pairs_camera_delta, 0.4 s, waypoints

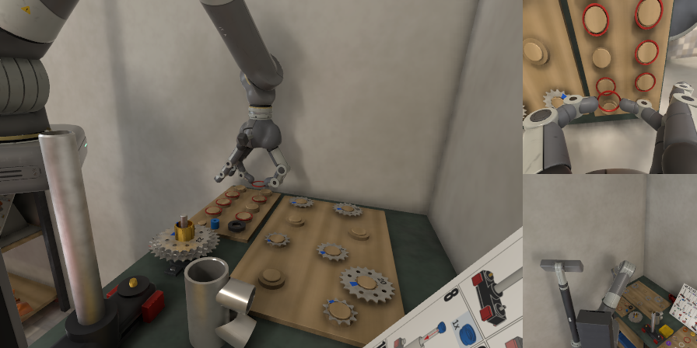R -7 25 760, -3 95 32, -88 -18 44, 33, tips 0 -30 158, 30 111 168, 0 25 160, -30 112 167. Camera 320, 4 -95 -31

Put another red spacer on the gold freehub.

position x=-33 y=+4 z=-71 rotation rx=-0.8 ry=+15.5 rz=+5.7 grip=-15 thumb thumb_x=+0 thumb_y=+2 thumb_z=-1 index index_x=+0 index_y=+5 index_z=-4 middle middle_x=+0 middle_y=-4 middle_z=-1 ring ring_x=+0 ring_y=-2 ring_z=+1
